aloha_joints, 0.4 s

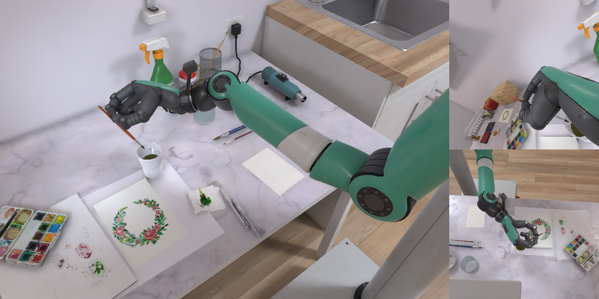R joints 79 8 91 58 -47 22, 396 -584 223, 95 0 -30, -3 -100 -8, 0, tips 24 48 133, 28 67 135, 9 55 79. Camera 548 33 721, -43 -56 -71, -80 60 1
[1.374, 0.136, 1.580, 1.005, -0.812, 0.390, 0.00, 0.024, 0.048, 0.133, 0.028, 0.067, 0.135, 0.009, 0.055, 0.079]

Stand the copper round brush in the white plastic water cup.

[1.399, 0.131, 1.438, 1.160, -0.757, 0.166, 0.00, 0.025, 0.054, 0.130, 0.029, 0.062, 0.132, 0.009, 0.055, 0.079]
